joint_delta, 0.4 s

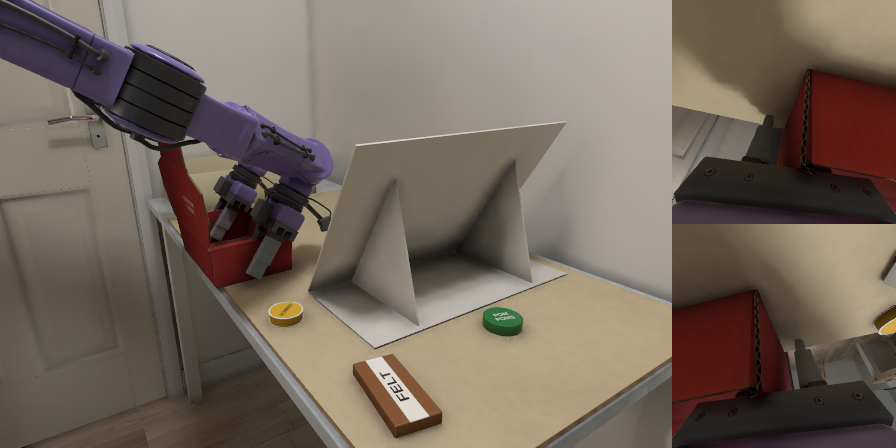R joints 59 14 95 47 44 124 -9, 454 -137 796, -59 -4 -81, 0 -100 5, 31. L joints 62 7 87 41 55 119 -5, 455 99 796, -58 4 -81, 1 -100 -5, 30. Torso joints 826. Base. Camera 220 -837 1112, 48 82 -31, 86 -51 -2

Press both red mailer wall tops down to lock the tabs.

R500449472395507525438499 L490430466359507542409499 T498 B500500500
